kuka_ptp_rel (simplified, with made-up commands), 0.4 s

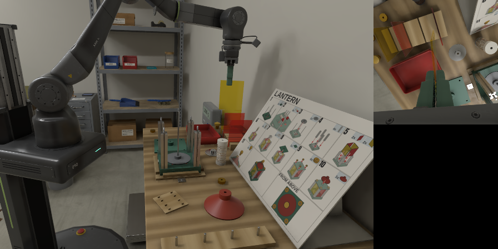R joints -32 45 51 -1 83 26, 628 273 269, 1 0 -100, 10 -100 0, 2. Torso joints 479. Base. Camera 688 -660 406, -22 92 -32, 97 24 3

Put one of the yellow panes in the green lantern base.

PTP_REL {A1 3.26, A2 -13.69, A3 17.26, A4 -0.99, A5 -3.94, A6 21.64}
GRIP(0.0)
